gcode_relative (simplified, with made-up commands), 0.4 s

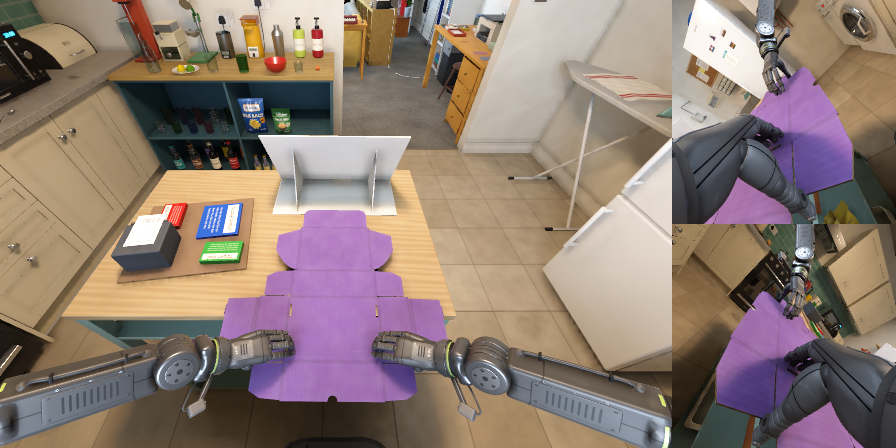R 316 -133 849, 22 21 -95, 23 94 26, 81, tips 13 -11 103, 18 89 104, 3 90 105, -11 90 102, -24 88 86. L 318 148 850, 21 -20 -96, -22 94 -25, 81, tips 13 11 103, 18 -89 104, 3 -90 105, -11 -90 102, -24 -88 86. Base. Head 0 47. Camera 131 0 1493, 68 0 -73, 0 -100 0

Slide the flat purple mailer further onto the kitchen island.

T1 G91 G1 X29.3 Y-1.1 Z5.9 A0.0 B1.6 C0.5 S80.1
T2 G91 G1 X27.7 Y-1.2 Z5.8 A0.0 B1.8 C0.6 S80.6
